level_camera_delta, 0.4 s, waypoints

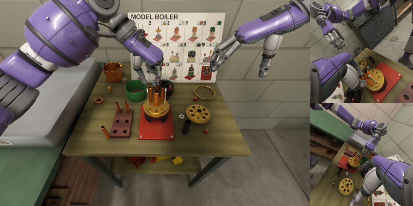R 216 187 286, 0 100 0, -97 0 26, 96, tips 15 -12 123, 21 106 124, 4 106 125, -13 107 122. L -17 255 320, 2 100 -1, -97 2 26, 7, tips 15 -32 124, 15 -62 125, 7 -45 64, -10 -42 57. Base. Head 0 48. Camera 410, 0 74 67, 100 0 0

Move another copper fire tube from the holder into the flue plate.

R500500500 L446494456501497501504t500503500i499498500m500502509r500501508 B500500500
